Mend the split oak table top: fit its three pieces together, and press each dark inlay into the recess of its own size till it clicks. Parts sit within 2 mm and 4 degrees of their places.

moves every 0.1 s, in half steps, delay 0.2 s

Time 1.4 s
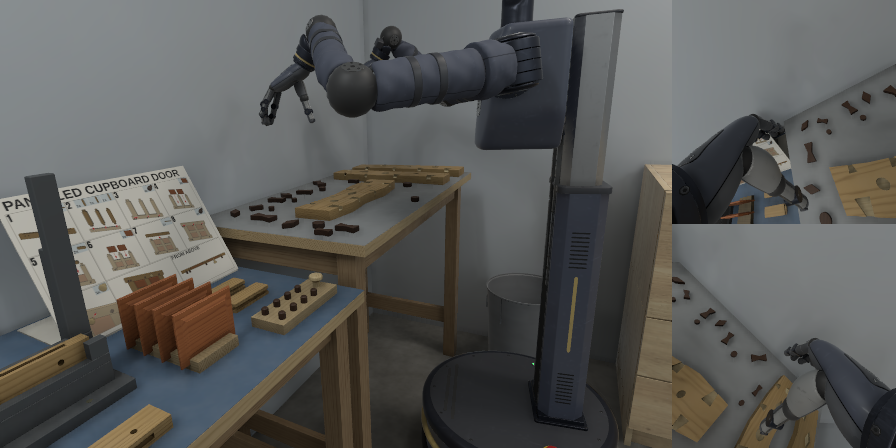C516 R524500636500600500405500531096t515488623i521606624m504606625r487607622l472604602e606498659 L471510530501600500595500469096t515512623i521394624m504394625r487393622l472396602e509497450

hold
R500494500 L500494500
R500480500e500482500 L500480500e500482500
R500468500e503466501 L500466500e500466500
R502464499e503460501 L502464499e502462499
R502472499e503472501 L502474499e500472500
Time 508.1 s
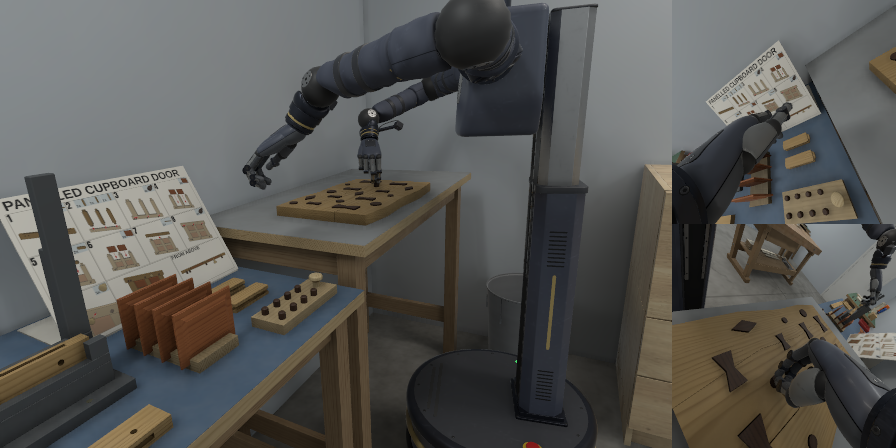C516 R531564595500600497494497400000t518545621i523557624m506550623r490541564l478540558e591492662 L471543466500600500595500470000t564404580i523419605m505416611r487422606l468431591e546482398

R500498500t498500501i500498500
R500492500t499502500m500500499r500500499l501500499
R500486500t499504499i500497499m500499499e501490502
R500478500t498497503i501497501m500499502r500499503l500500503e502482503
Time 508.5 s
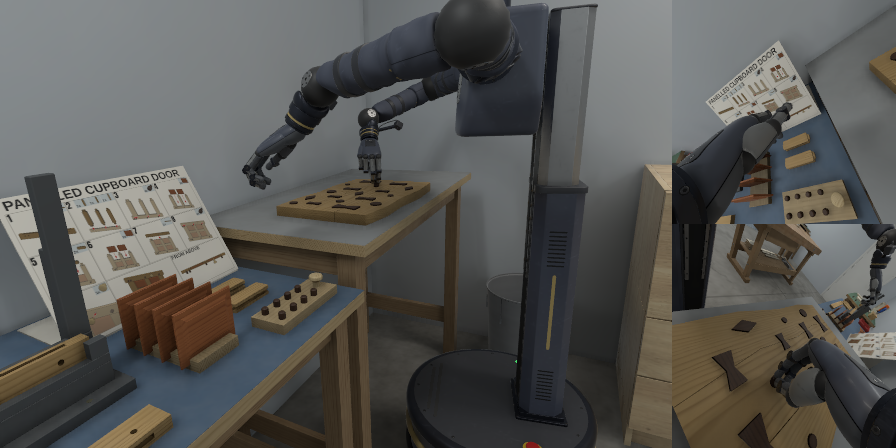C516 R531564596500600497494497400000t517544622i523556625m506551624r490541563l478539557e591492662 L470543466500600500595500470000t564404580i523419605m505416611r487422606l468431591e546482398

R500472500t498497503e504488502
R500480500t498499501i500496500e504492502
Rt500509497i498494498m500495498r500501500l501500500
Rt502526488i496487494m499488493r500501498l501500498
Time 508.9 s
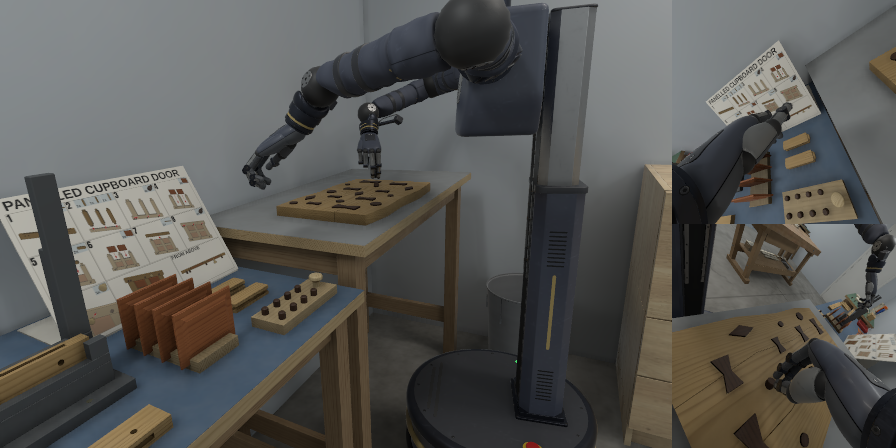C516 R530559595500600497494497400000t516542625i524554626m506550625r490540566l478539560e592489662 L470543466500600500595500470000t564404580i523419605m505416611r487422606l468431591e546482398

Rt504534480i495482491m498484489r500500497l501500497
Rt502525487i497486494m499489493r500500497
Rt501514493i498491496m500496497r500500497l501500497
Rt499504498i498496499m500501501r500500497
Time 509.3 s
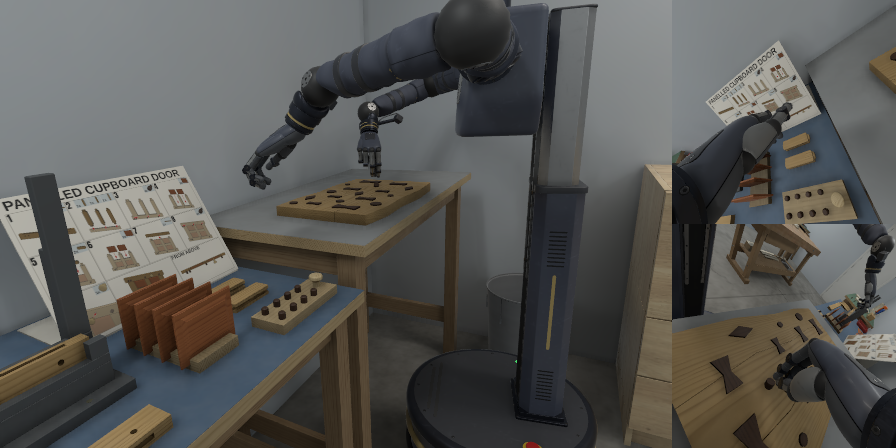C516 R531558596500600497494497400000t516549622i525552625m505545622r491540564l479539558e592489662 L470543466500600500595500470000t564404580i523419605m505416611r487422606l468431591e546483398

Rt498497500i499499499m500504502r499500497l500500498
Rt498497500i500498499m500504502r499500497l500500498
Rr500501498
Rm499503502r500501500l500501499
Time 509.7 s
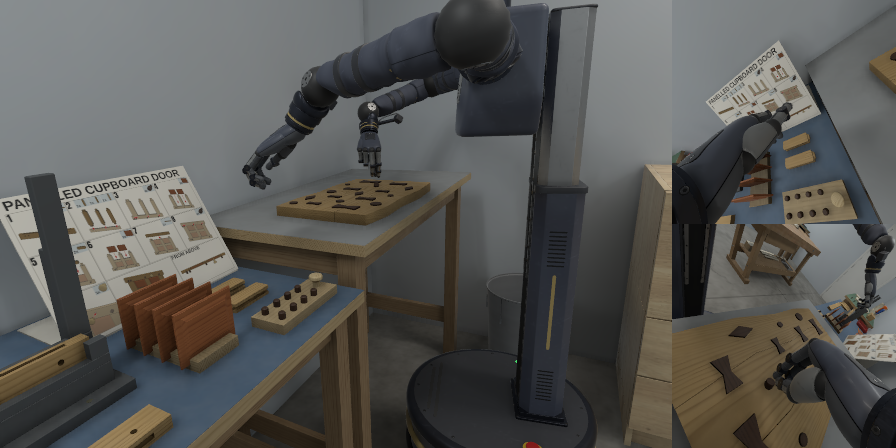C516 R531558596500600497494497400000t516546622i524554626m505546623r490540560l479540555e592489662 L470543466500600500595500470000t564404580i523419605m505416611r487422606l468431591e546483398

Rt498495501i500503501m499502501r500501500
Rt498485503i500517504m499496492r500501501
Rt498464505i497535503m499492473r500500502l500500501
Rt497455502i493542498m501496461r500498503
Rt500461498i491533494m500504464r500498504l501498503
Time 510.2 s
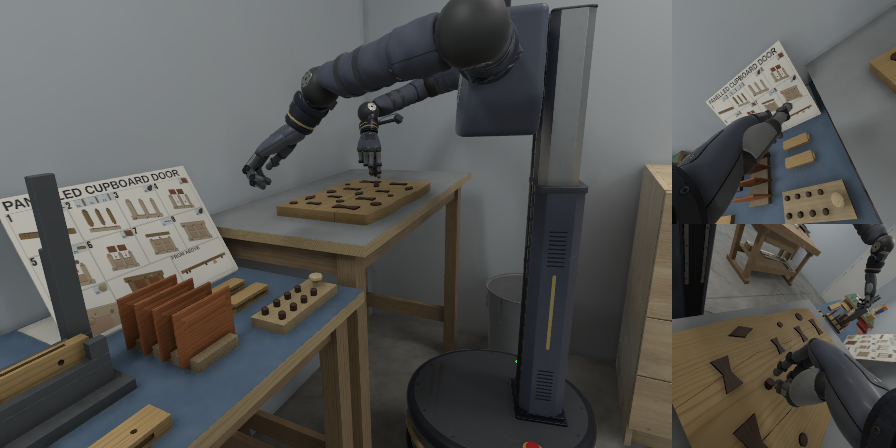C516 R531558596500600497494497400002t516537624i526566629m504543617r490541559l479541553e592489662 L471543466500600500595500470000t564404580i523419605m505416611r487422606l468431591e546483398

Rt501476496m500506481l501498504
Rt501486497r500500502
Ri498505498m500501498r500500502
Rr500501501l500500501
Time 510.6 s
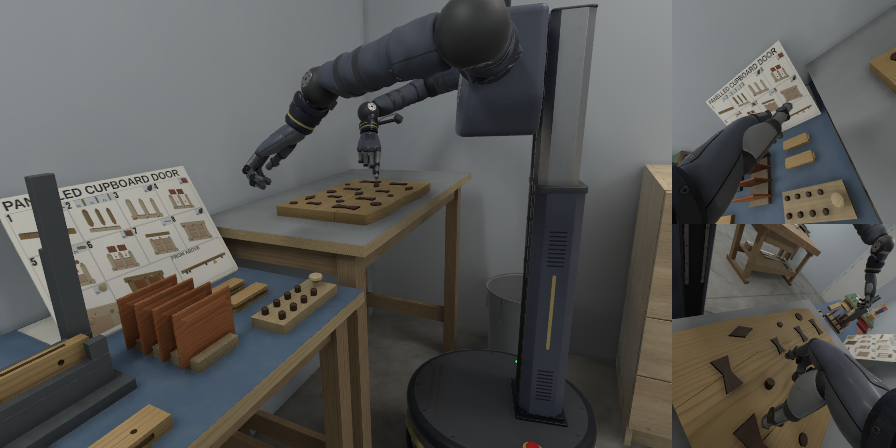C516 R531558596500600497494497400065t515492624i517601625m505544576r490539564l479538557e592489662 L471543466500600500595500470000t564404580i523419605m505416611r487422606l468431591e546483398

Rt500501500i499499500m501500499r500501502l500501502
R502500499499506503500t500510502i500489501m501499499
R502500499502514506500t500516501i500489500
R503502498504524509500t500514498i500492498
R505504497503530512500t500511493i500491489
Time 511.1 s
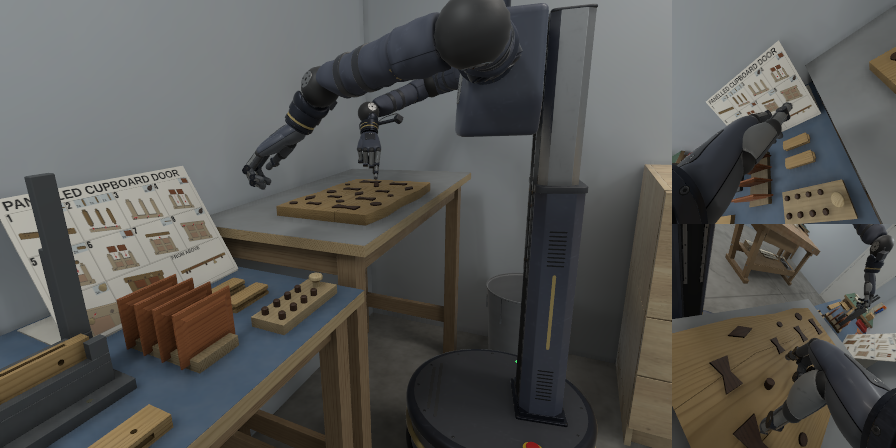C516 R530558595499600497493497400065t515491624i515598626m506544574r491540566l479539560e593489662 L470543466500600500595500470000t564404580i523419605m505416611r487422606l468431591e546483398

R505504497503532512500t500511486i500488482
R504504495503534512500t501510485i501490485
R504504495506534513500t501512489i501491492
R504504495506534513500t501511495i501494499
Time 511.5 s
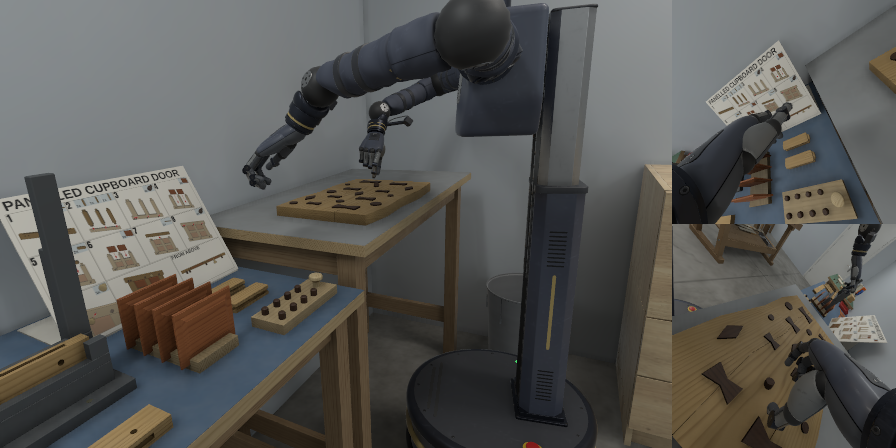C516 R531559595491600501472498404038t515510617i515581615m506544574r490540566l479539560e600488664 L471543466500600500595500470000t564404580i523419605m505416611r487422606l468431591e546483398

R503502493508534512500t500502498i500499499r500500499l500500499
R503504493508534512500t500502500i500496500
R501504494508534512500t500501500
R502504496509534511500
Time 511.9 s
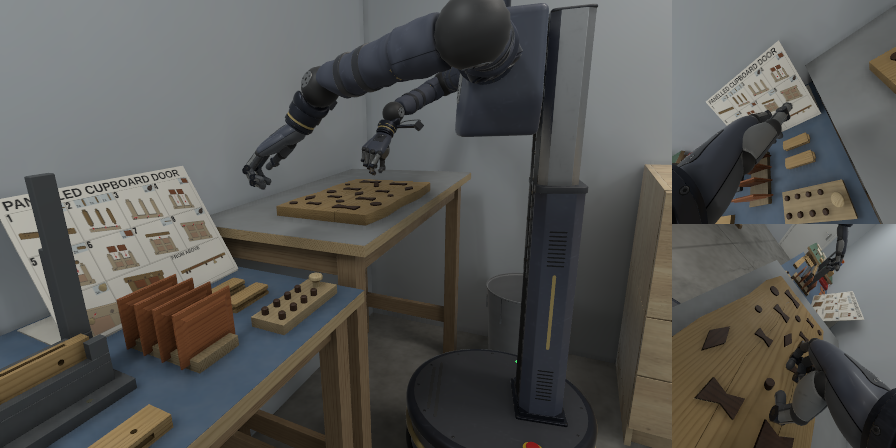C516 R531560594483598509449499414021t517522606i517573608m506543574r490540566l479539560e604488664 L471543466500600500595500470000t564404580i523419605m505416611r487422606l468431591e546483398

R499502496511534510500t500504500i500498500r500500501l500500501
R499502496511534510500t500502499i500498499r499500500l500499500
R499504496511534510500t500499500i500499500e467530490
R498504494513534508500t501500500i500499500
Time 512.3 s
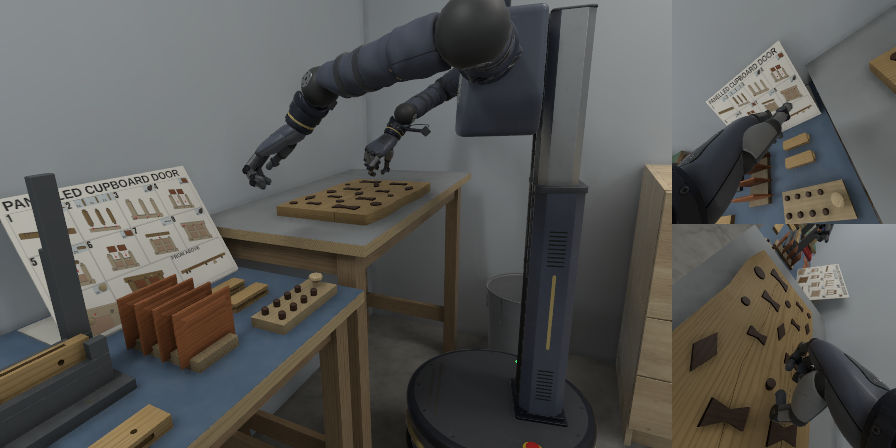C516 R532561593479596521429500430018t516523607i517569608m506543574r491540566l479539559e604494664 L471543466500600500595500470000t564404580i523419605m505416611r487422606l468431591e546483398

R500504493512534507500i500500501
R500504493512534507500t500502500i500499500l500501500
R498504494513534506500t500501500i500501500
R499504496515534505500
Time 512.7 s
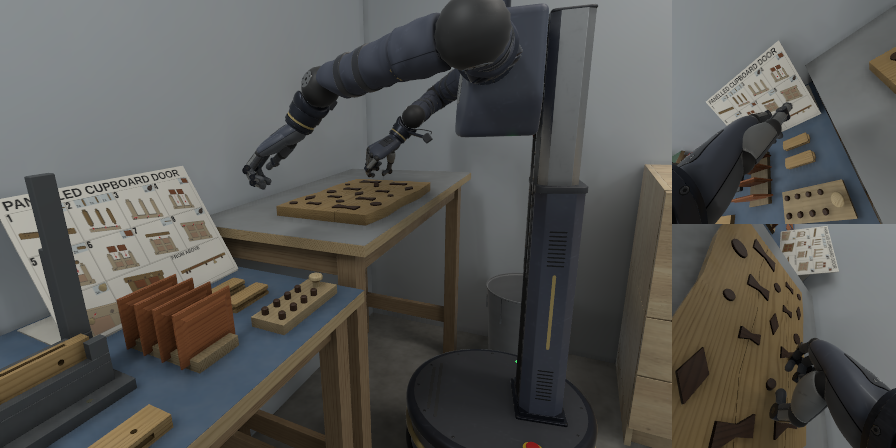C516 R532561593481592534413500451016t517524606i517568608m506543574r490540566l479538559e596501661 L471543466500600500595500470000t564404580i523419605m505416611r487422606l468431591e546483398

R499504496514528503500
R501502497508520502500r500500501
R501506502506512501500
R500512507
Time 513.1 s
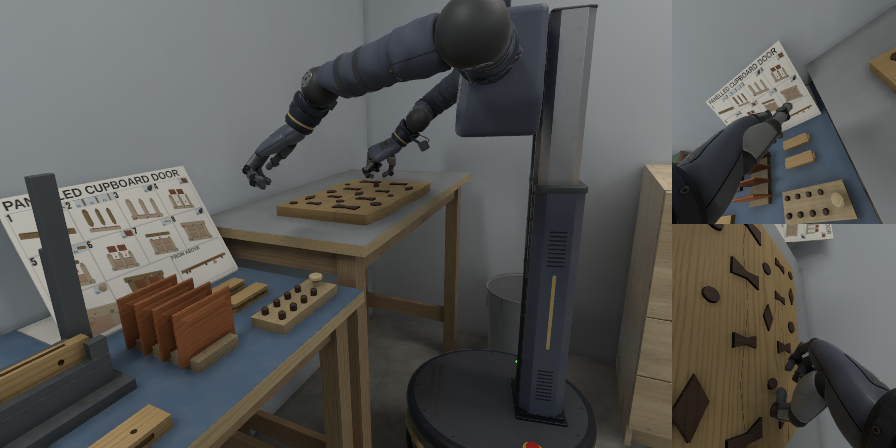C516 R532562592487588546404500473016t517525606i517569608m506543574r490540566l478539559e584511654 L470543466500600500595500470000t564404580i523419605m505416611r487422606l468431591e546483398

R498514508
R498512508e505494504
R499508506e502492503
hold
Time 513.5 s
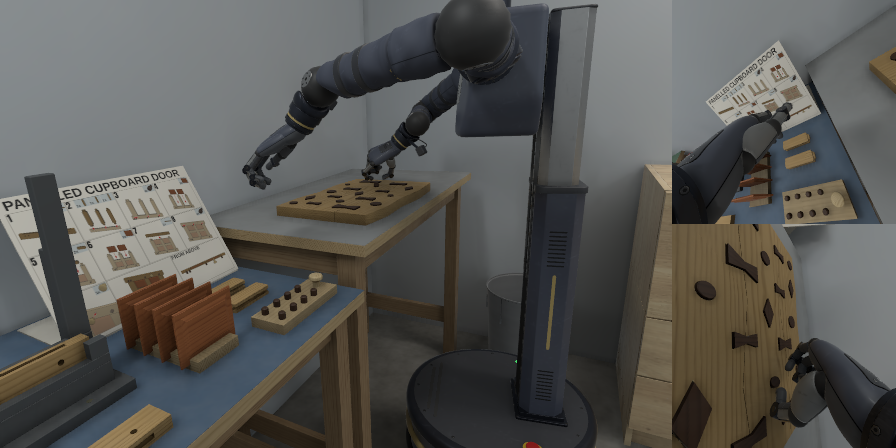C516 R532564593489586549402500478016t517525606i517569608m506543574r490540566l478539559e582514652 L471543466500600500595500470000t564404580i523419605m505416611r487422606l468431591e546483398

hold
R499508503t500502500i500498500
R499514506i500499500
R497516507503500501500t500504499i500496499m500500499r500500498l501500499
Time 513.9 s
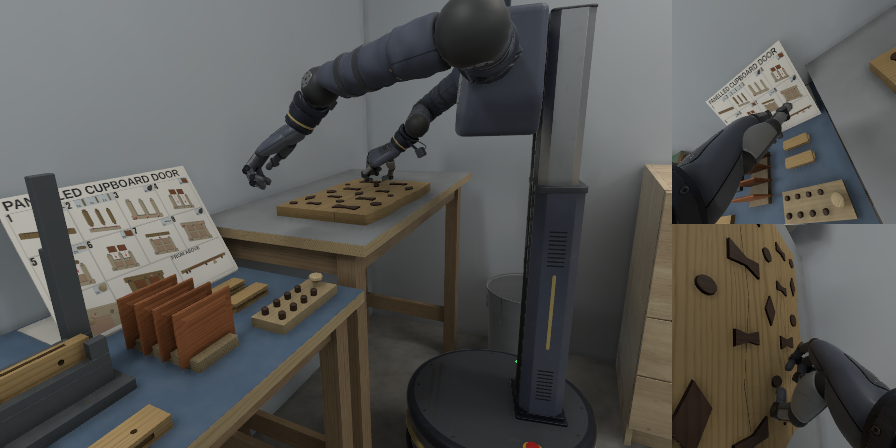C516 R531565593489586549402500478016t517525606i517569608m506543574r490540566l478539559e583513653 L470543466500600500595500470000t564404580i523419605m505416611r487422606l468431591e546482398

R499512506t500500499i500499500m500500501r501500500l501500500
R499508503t500502499i500497499m500500499r500500499l500500499
Rt500499500i500499500m500500501r500500501l500500501
R501502502t500502500i500497499m500500499r500500499l500500499
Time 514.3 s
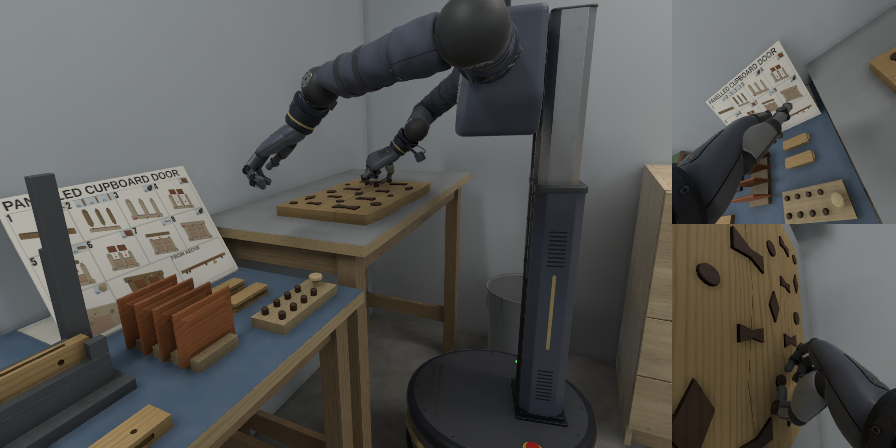C516 R531568595489586550402500478011t517528606i517566607m506543574r490540565l479539559e584514653 L471543466500600500595500470000t564404580i523419605m505416611r487422606l468431591e546482398

Rt500500501i500499500m500500501r500500501l500500501
Rt500503499i500497499m500500499r500501499l500500499
Rt500500501i500501501m500500501r500500501l500500501
hold
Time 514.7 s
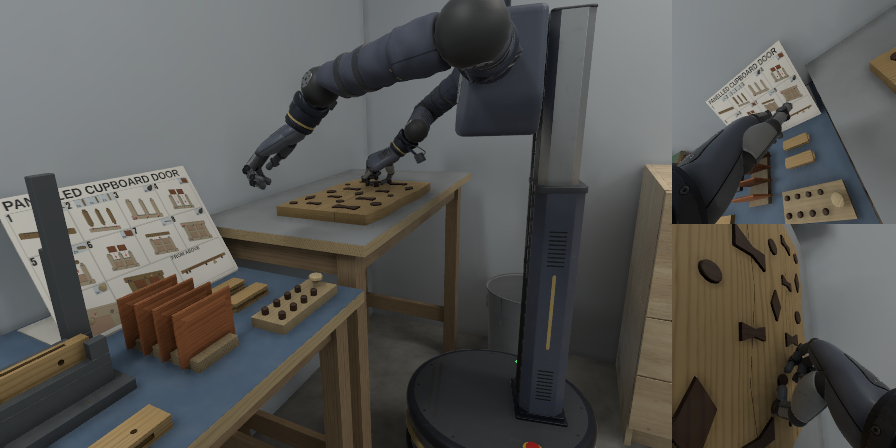C516 R531569595489586550402500478008t517530605i518564607m506543573r490540565l478539559e584514653 L471543466500600500595500470000t564404580i523419605m505416611r487422606l468431591e546482398

hold
Rt500505500i500495500
hold
Ri500495500
Rt501500500i500499500
Rt501500499i501498499m500500499r500500499l501500499
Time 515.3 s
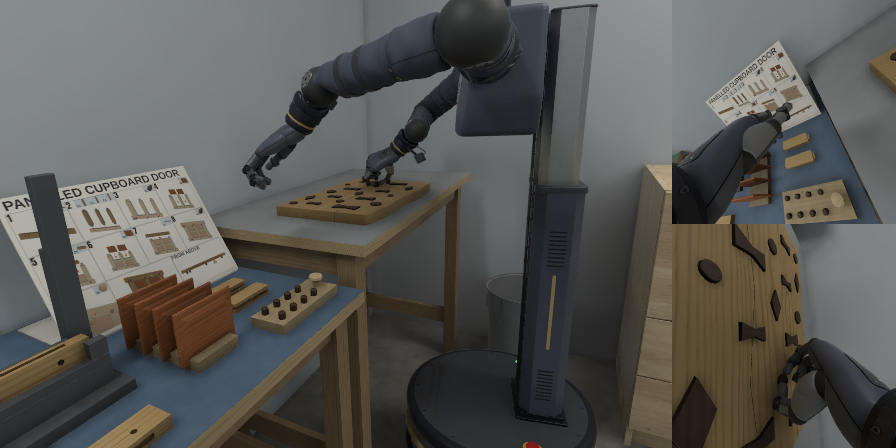C516 R531569595489586550402500478004t517533607i518561608m506543574r490540566l478539560e584514653 L471543466500600500595500470000t564404580i523419605m505416611r487422606l468431591e546482398

Rt501501498i501496498m500500497r500500497l501500497
hold
R500500500t500503498i501495498m500500497r500500497l500500497
Rm500500497r500500497
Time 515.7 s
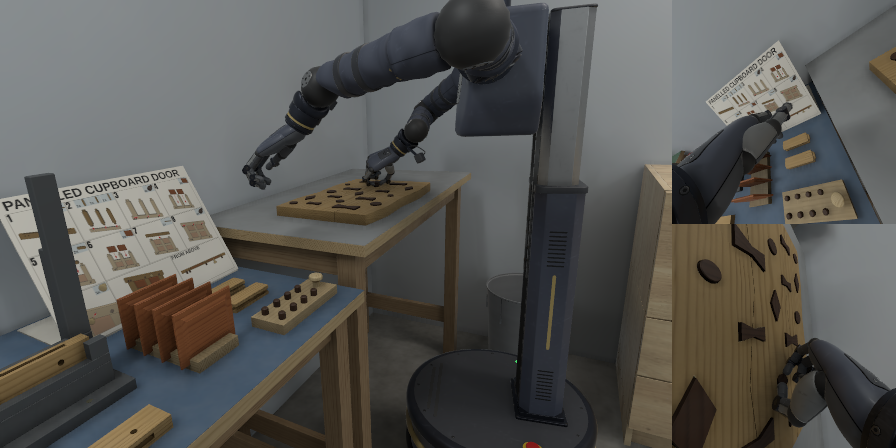C516 R531569595489586550402500478004t518532606i518561608m506543572r490540564l479539558e584514653 L470543466500600500595500470000t564404580i523419605m505416611r487422606l468431591e546482398

Rm500500497r500500497l500500498
Rm500500497r500500497l500501498
Rm500500497l500501498
hold
Rt500503499m500501498r500501498l500501498
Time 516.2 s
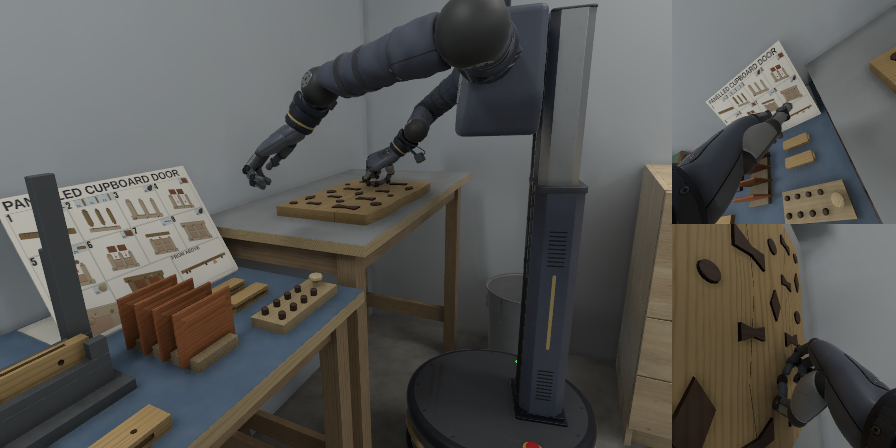C516 R531569595489586550402500478004t518532606i519561608m506543568r490540560l479540554e584514653 L470543466500600500595500470000t564404580i523419605m505416611r487422606l468431591e546482398

hold
Ri500496499r500501499
Rt500502499r499502500l500500501
Ri500497499m500500501
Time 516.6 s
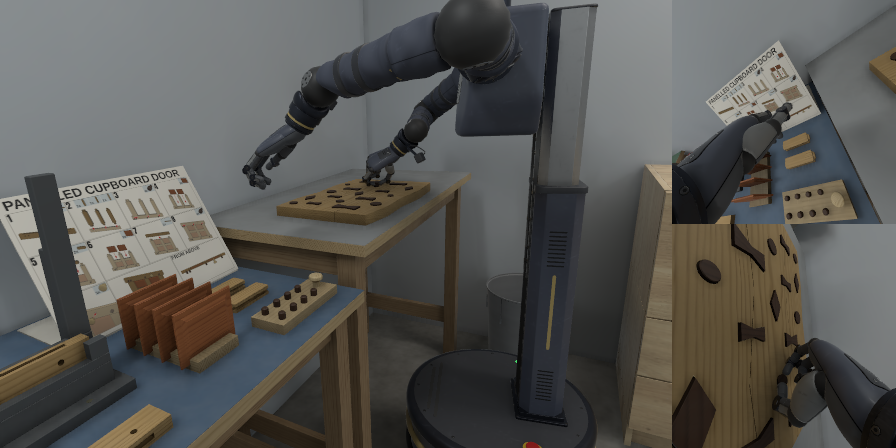C516 R531569595489586550402500478005t518532606i519560608m506544565r490541558l478541552e584514653 L471543466500600500595500470000t564404580i523419605m505416611r487422606l468431591e546482398

R501502502r500501501l501499502
Rm500500502r500500502
Rt500501499
R499504503m500500502r500499501l500500501
